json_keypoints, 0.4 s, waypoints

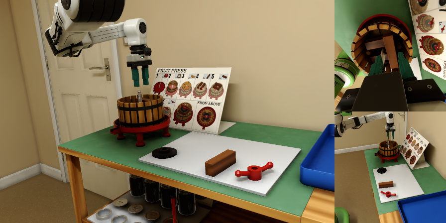R 797 328 231, 0 0 -100, 98 -20 0, 37. Base. Camera -77 -497 391, 76 61 -24, 61 -79 -7
{"arm": {"points": [797.1, 328.1, 351.1, 769.3, 334.1, 231.1, 825.4, 322.8, 231.2]}, "base": [0.0, 0.0, 0.000]}

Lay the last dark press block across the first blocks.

{"arm": {"points": [775.8, 258.5, 352.4, 744.5, 273.2, 232.5, 807.1, 244.3, 232.4]}}
